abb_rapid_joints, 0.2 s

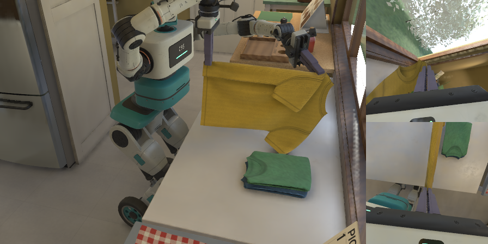R joints 147 38 -107 89 134 -110 41, 375 -207 1097, 0 0 -100, 19 -98 0, 4. L joints 101 6 -84 52 -88 26 -97, 745 -124 1088, 68 -69 -24, 5 -28 96, 4. Torso joints 204. Base. Camera 888 -1305 1601, -42 74 -53, 88 48 -3
T_ROB_R: MoveAbsJ [147.0,37.9,-107.1,89.0,134.1,-110.3,41.5], vmax, fine, tool0;
T_ROB_R: g_MoveTo 3.6;
T_ROB_L: MoveAbsJ [100.8,6.3,-84.5,52.1,-88.2,26.0,-96.6], vmax, fine, tool0;
T_ROB_L: g_MoveTo 3.6;
Set_torso [203.8];
Set_base [0.0,0.0,0.0];

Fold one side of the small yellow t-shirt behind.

T_ROB_R: MoveAbsJ [145.5,38.2,-106.7,93.9,134.2,-106.2,44.9], vmax, fine, tool0;
T_ROB_R: g_MoveTo 0.0;
T_ROB_L: MoveAbsJ [100.0,9.2,-85.5,55.7,-88.7,26.9,-97.4], vmax, fine, tool0;
T_ROB_L: g_MoveTo 0.0;
Set_base [-0.1,0.0,0.0];
